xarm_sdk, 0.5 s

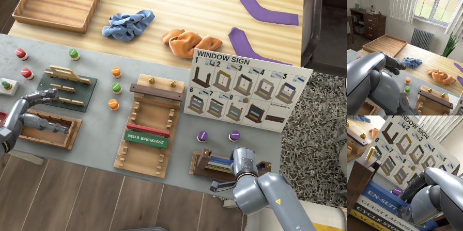R 439 -424 1005, 9 -1 -100, 94 -32 9, 7, tips 17 33 124, 24 56 125, 6 57 125, -13 42 57. L 576 80 1222, 24 -70 -67, -94 -35 3, 96, tips 17 13 122, 29 -106 123, 6 -107 125, -18 -107 121. Base. Camera 293 -209 1858, 36 -3 -93, -8 -100 0
right.set_servo_cartesian([439.4, -424.0, 1004.8, 174.9, -1.0, 71.6])
right.set_gripper_position(61)
right.move_thumb(16.7, 32.7, 123.6)
right.move_index(24.2, 55.6, 125.1)
right.move_middle(5.6, 56.6, 124.5)
right.move_ring(-13.5, 42.0, 56.7)
left.set_servo_cartesian([576.4, 80.2, 1221.5, 177.5, -47.9, -67.8])
left.set_gripper_position(850)
left.move_thumb(16.8, 12.6, 122.0)
left.move_index(29.1, -106.0, 123.5)
left.move_middle(5.6, -106.9, 124.6)
left.move_ring(-18.0, -107.0, 121.0)
base.move(0.0, 0.0, 0.0)

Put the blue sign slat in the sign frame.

right.set_servo_cartesian([439.6, -423.0, 1002.1, 174.8, -1.0, 71.6])
right.set_gripper_position(88)
right.move_thumb(16.8, 30.5, 123.6)
right.move_index(24.3, 57.6, 125.2)
right.move_middle(5.6, 58.7, 124.5)
right.move_ring(-13.5, 41.1, 56.7)
left.set_servo_cartesian([576.2, 80.4, 1221.7, 177.5, -47.9, -67.8])
base.move(-0.1, 0.0, 0.0)
